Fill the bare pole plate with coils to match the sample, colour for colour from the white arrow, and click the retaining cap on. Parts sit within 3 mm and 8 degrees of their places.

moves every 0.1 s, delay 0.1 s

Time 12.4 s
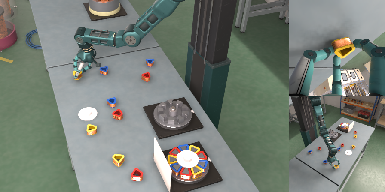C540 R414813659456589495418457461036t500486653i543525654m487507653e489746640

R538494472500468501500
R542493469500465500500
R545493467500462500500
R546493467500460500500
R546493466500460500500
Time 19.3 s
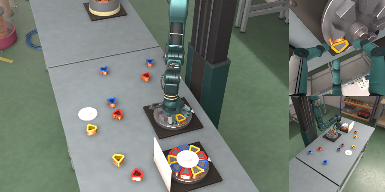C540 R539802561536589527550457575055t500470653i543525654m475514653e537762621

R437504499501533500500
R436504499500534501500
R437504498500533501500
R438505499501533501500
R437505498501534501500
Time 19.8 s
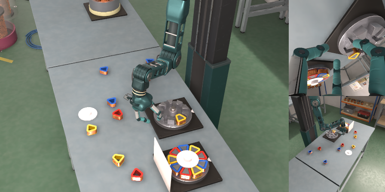C540 R507802560546589503583456535056t500470653i543525654m475515653e531761617

R437504498500534501500
R437504498500534501500
R438504499500534502500
R438504498501533502500
R438505498501533501500
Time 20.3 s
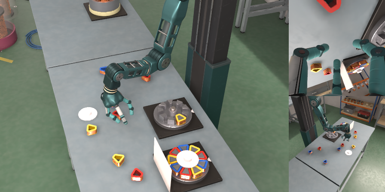C540 R474805559539589476587456479056t500470653i543525654m475515653e517758611

R439505498500534501500
R441505498500533501500
R450504498500528501500
R461504499501521501500
R475504499501514501500
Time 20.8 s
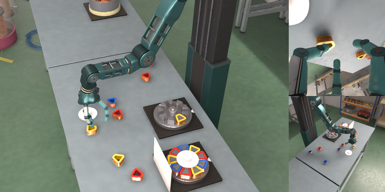C540 R442807558519589458561456434056t500470653i543525654m475515653e498749605

R485503499500509501500
R493502500500505501500
R498500500
hold
hold
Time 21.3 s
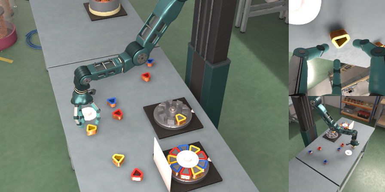C540 R434809558511589456550457425056t500470653i543525654m475515653e493745603

Rt500511500i512507499m508495500
Rt500516500m510494501
Rm510494500
Rm508496499
Ri501501499
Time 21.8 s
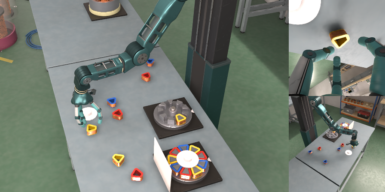C540 R434809558511589457550457425047t500485653i554531653m484509653e493745603

hold
hold
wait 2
R499506499
R498512499
R499516499
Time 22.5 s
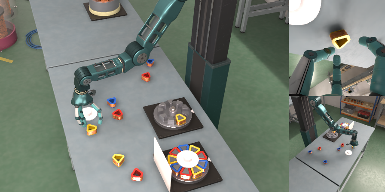C540 R433810557511589457551457425044t500486653i555532652m488507653e493744602

R500518500
R502515500
R502510500
R502505500
R501501500
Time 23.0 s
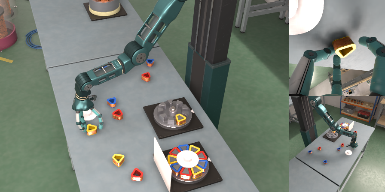C540 R434818557511589457550457425044t500486653i555532652m488507653e492743602

hold
hold
Ri490494500
Ri482490501
Ri483490501
Ri485491500
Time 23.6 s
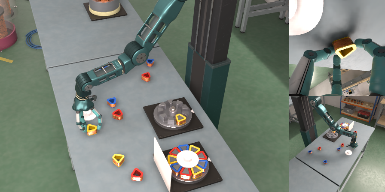C540 R434818557511589457551457425037t500486653i545526653m488507653e492744602

Rt500500499i482490498
Ri482490497
Rt500501498m502499499
hold
Rt500503499m503498498
Rt500504500m504498498
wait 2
R499492500500503500500
R497483501499507499500
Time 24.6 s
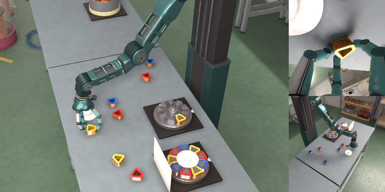C540 R434818557511589457550457425036t500486653i543525654m487507653e492743602

R492478502497517498500
R487477504496527497500
R483477504495534496500
R482479504494537497500
R482483504494538498500
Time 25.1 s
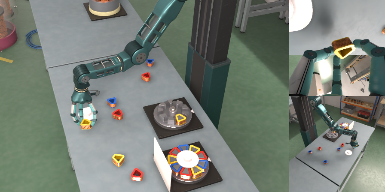C540 R428807559497587450518451415036t500486653i543525654m487507653e491744604

R482486504494537498500
R484490503494532499500
R488494502495526500500
R491497502496520500500
R494498501497513500500
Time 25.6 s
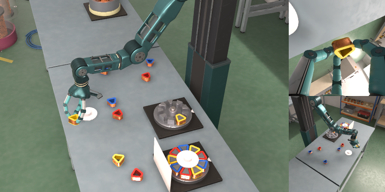C540 R419800561467581452466443426036t500486653i543525654m487507653e491744605

R497499501499507500500
R499499500
hold
hold
hold
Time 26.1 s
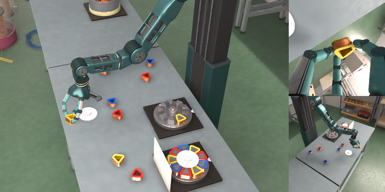C540 R417800561461580455456441432036t500486653i543525654m487507653e491744605

B495500504
B486500512
B476500521
R504497501 B467499529
R505497501 B458499536
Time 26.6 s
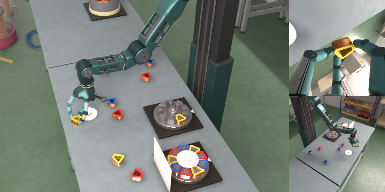C540 R426800558463581454459441430036t500486653i543525654m487507653e497744605

R504498500 B450498542
B444498547
B439497552
B434497555
B431496558
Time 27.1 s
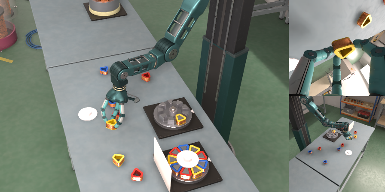C540 R467800551472581448472441424036t500486653i543525654m487507653e526744609

R501498501 B431496559
B431496558
B433496555
B435497553
B440497549
